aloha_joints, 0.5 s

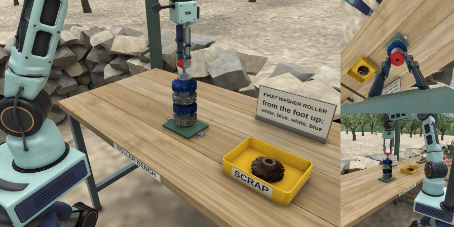R joints 47 22 33 80 -11 82 -155, 492 -194 274, 0 1 -100, 63 78 1, 45. Torso joints 249. Base. Camera -227 -634 523, 72 51 -48, 55 -83 -5
[0.824, 0.376, 0.584, 1.389, -0.199, 1.436, -2.706, 0.33, 0.249, 0.000, 0.000, 0.000]

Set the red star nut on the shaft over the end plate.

[0.826, 0.381, 0.581, 1.422, -0.200, 1.401, -2.704, 0.25, 0.249, 0.000, 0.000, 0.000]
